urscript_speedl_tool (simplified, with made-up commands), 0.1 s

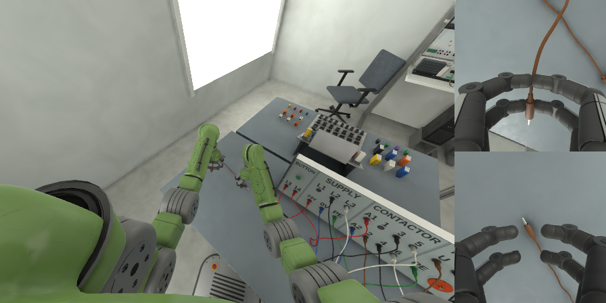R 108 740 393, 1 100 0, -98 0 -22, 25, tips 18 -21 130, 18 20 130, -18 20 130, -18 -20 131. L -79 697 472, 0 100 0, 99 0 -12, 0, tips 18 8 129, 18 -5 128, -18 -11 130, -18 12 130. Base. Head 14 50. Camera 1660, 0 77 64, 100 0 0

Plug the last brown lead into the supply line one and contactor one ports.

right: speedl(in_tool([-0.022, 0.000, 0.008, 0.01, 0.00, -1.28]), a=5)
right: rq_move(204)
right: set_thumb([0.000, 0.000, 0.000])
right: set_index([0.000, 0.000, 0.000])
right: set_middle([0.000, 0.000, 0.000])
right: set_ring([0.000, 0.000, 0.000])
left: speedl(in_tool([0.000, 0.000, 0.000, 0.00, 0.00, 0.00]), a=5)
left: rq_move(255)
left: set_thumb([0.000, 0.000, 0.000])
left: set_index([0.000, 0.000, 0.000])
left: set_middle([0.000, 0.000, 0.000])
left: set_ring([0.000, 0.000, 0.000])
set_base([0.000, 0.000, 0.00])
set_head([0.00, 0.00])
